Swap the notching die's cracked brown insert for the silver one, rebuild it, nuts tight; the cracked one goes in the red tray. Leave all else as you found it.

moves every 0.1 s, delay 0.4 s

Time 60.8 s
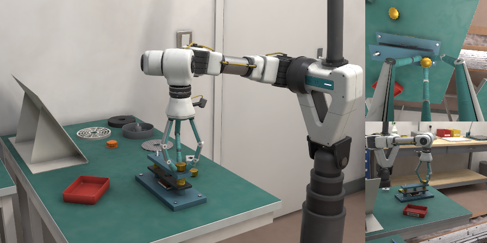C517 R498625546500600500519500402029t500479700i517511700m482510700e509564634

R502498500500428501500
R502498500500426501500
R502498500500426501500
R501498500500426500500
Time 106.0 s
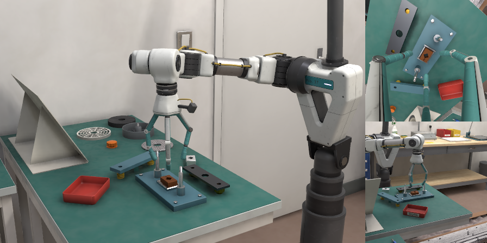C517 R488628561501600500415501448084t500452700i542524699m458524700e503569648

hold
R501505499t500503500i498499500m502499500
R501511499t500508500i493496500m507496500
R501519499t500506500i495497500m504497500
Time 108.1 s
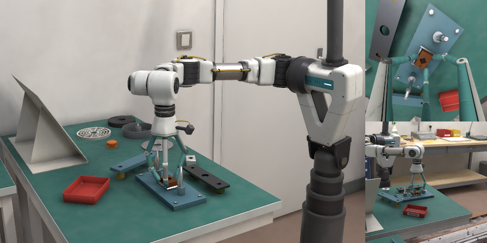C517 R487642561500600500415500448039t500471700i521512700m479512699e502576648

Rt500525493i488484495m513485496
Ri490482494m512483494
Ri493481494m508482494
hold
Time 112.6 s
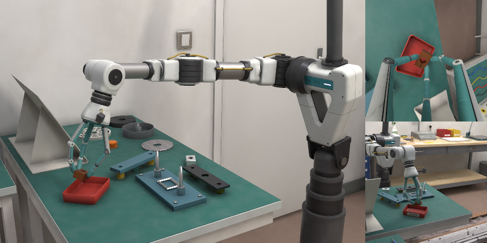C517 R424632556470592475406477526030t500471702i515510700m486510701e505573641

R503521500
R503516500
R503510500
hold
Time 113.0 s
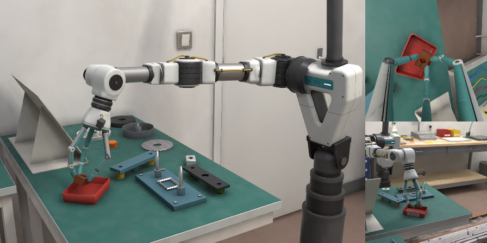C517 R424637556470592476406477526030t500471702i515510700m486510701e505576641

hold
hold
R502500501t500505499i500499500m499499500
Rt500499500i499500500m500500501
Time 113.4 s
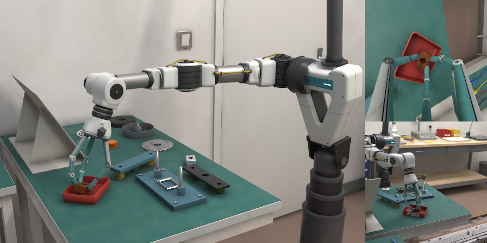C517 R424642556470592475406477526030t500472702i515510700m486510700e504579642

R502499501i501500500m499500500
R502497500t500499500m499499500
R502489500t500498500i503501500m498500499
R504481501t500497500i503502500m497501500
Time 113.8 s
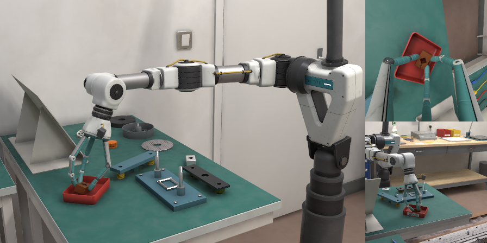C517 R424643556470592475406477526032t500471702i515512701m486512701e504579642

R508470505501500500500t500495499i509505499m490505499
R516463510502499499500t500492498i513506499m486506499
R529467521503498498500i512506499m487506499
R542476531505496496500t500498499i507503500m492503500
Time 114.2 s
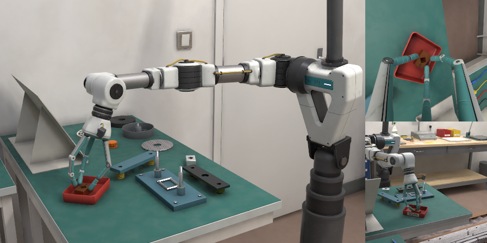C517 R424642556470592475406477526035t500469702i517511701m484512701e504579642

R552486538506495495500t500502500m497501500
R556490541507495494500t500503500
R558493542507495494500
R558494542507495494500
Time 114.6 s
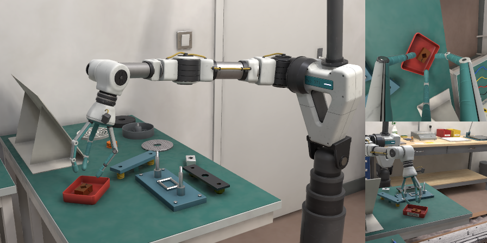C517 R429632559472593477406477524060t500461700i530518700m470518700e503574647

R558495542507495494500
R558496542507494494500e500497541
R558498542507494493500e501498538
R557500542507494493500e502500537
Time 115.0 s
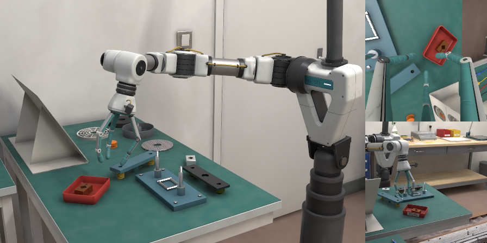C517 R446629572478596482403481518060t500463700i531518700m468519700e499572665

R557501541506495493500e503502536
R557501541506495493500e504503535
R558500541506495493500e505502534
R558501541506495493500
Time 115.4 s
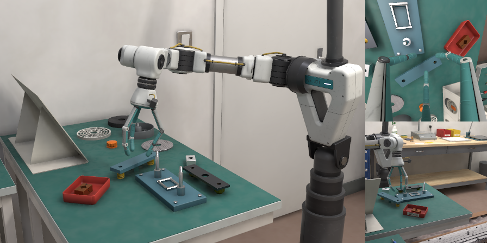C517 R465628586484598487402485510060t500463700i531518700m468519700e499571679

R557501541506494493500
R555502540506495493500
R547507534506495494500
R538513527
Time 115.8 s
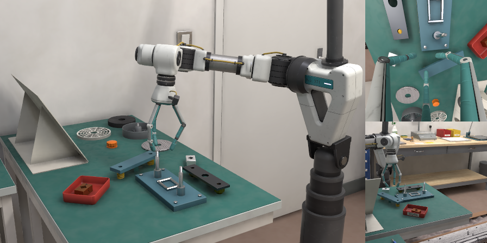C517 R483629600491599493400491504060t500463700i531518700m468519700e500571691

R524517517503498497500
R513517509502499498500
R506512503
hold
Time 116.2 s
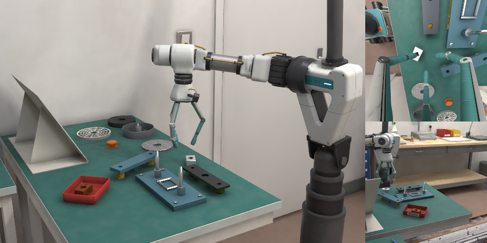C517 R500631612498600498400498498060t500463700i531518700m468519700e502572700

R502502499
hold
hold
R501499500
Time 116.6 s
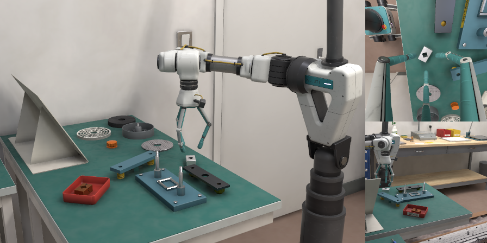C517 R504636616500600500400500497060t500463700i531518700m468519700e503575703

R501499500
hold
hold
hold
R500499499
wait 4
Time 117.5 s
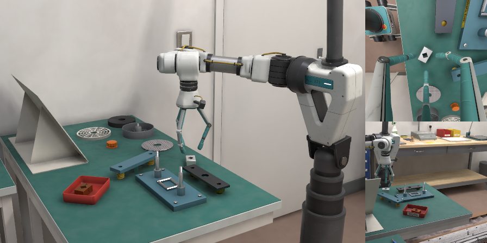C517 R504636616500600500400500497060t500463700i531518700m468519700e503575703

R500505498500499500500
R499512497500498500500
R499520497500497500500
R499523497
R500522498e500506502
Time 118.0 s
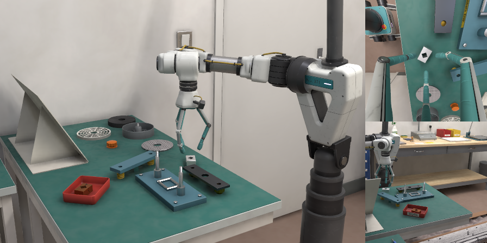C517 R504636616500600500400500497060t500463700i531518700m468519700e503575703

R501517499
R501510500
R501504500
R501501500
